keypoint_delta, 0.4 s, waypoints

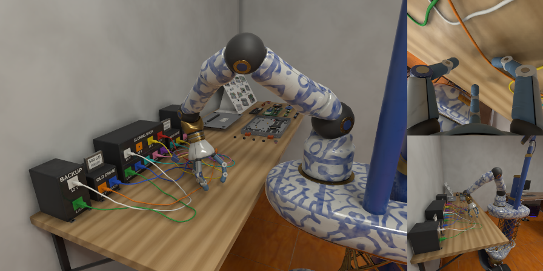R 4 465 809, 25 92 -29, 35 20 92, 70, tips 0 -42 145, 38 21 145, -37 21 145. Base. Camera 494, -1 34 94, 100 4 0

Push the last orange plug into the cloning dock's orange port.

R538500463503500503500498494t500501500i500500500m500500500 B500500500
